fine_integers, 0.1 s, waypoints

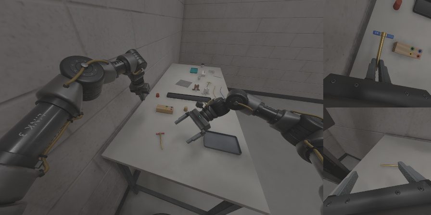R 483 -107 950, -27 81 -51, 93 35 7, 110. L 746 123 973, 29 -4 -96, -16 -99 0, 9. Base. Camera 137 -1 1376, 78 0 -62, -1 -100 0
48327,-10706,94988,-12225,-18425,-7718,11000,74648,12311,97333,30769,-2550,4596,857,0,0,0

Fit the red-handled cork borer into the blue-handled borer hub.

48026,-5715,94929,-8291,-22870,-6748,11000,74610,12311,97352,30762,-2550,4609,0,11,-1,2
